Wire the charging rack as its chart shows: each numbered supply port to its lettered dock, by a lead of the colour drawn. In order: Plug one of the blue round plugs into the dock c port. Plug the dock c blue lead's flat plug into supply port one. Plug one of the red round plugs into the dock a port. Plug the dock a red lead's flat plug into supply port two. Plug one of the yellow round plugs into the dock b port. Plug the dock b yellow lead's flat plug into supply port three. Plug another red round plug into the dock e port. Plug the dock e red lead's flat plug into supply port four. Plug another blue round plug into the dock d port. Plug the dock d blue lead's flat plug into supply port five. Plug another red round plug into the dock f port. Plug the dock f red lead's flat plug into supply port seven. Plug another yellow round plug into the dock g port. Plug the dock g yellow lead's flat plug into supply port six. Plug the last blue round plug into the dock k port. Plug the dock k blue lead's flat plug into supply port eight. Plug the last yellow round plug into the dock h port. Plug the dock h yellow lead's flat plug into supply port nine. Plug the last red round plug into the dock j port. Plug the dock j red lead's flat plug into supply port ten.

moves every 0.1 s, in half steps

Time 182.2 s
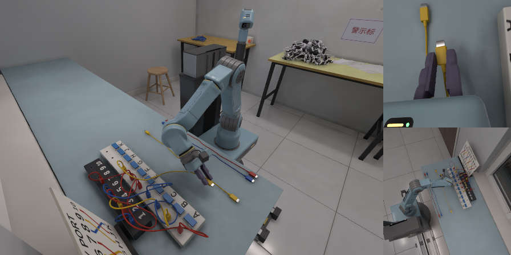C537 R521626341556566449438493422015e544559419

R469446497499480527500
R467446499499480530500
R467444499499480530500
R466444500499480530500
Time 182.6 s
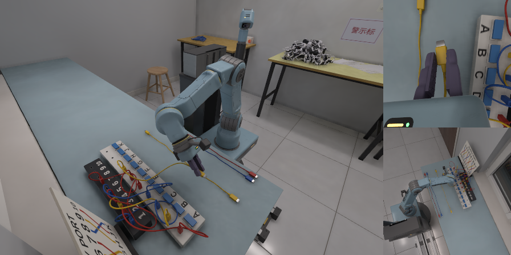C537 R514614340547577457454480414015e545559420

R466446500499480530500
R465450499499480530500
R459458496499478530500
R450474496500478528500
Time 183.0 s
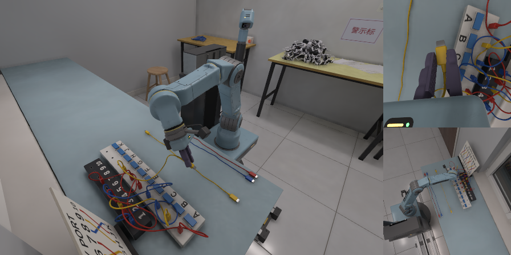C537 R505604340535586463474471408015e543560419

R439488496499480530500
R431496496499480530500
R431500496499480530500
R431504496499480530500
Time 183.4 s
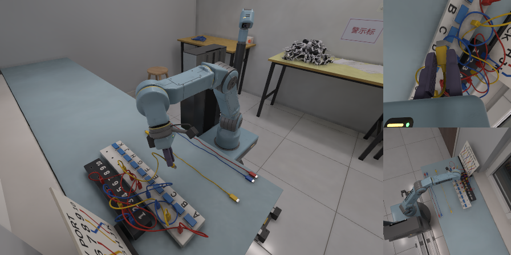C537 R490603340520592467496467406015e537564415

R431502496499480530500
R429502495499480530500
R429500495500480531500
R431500496499480530500
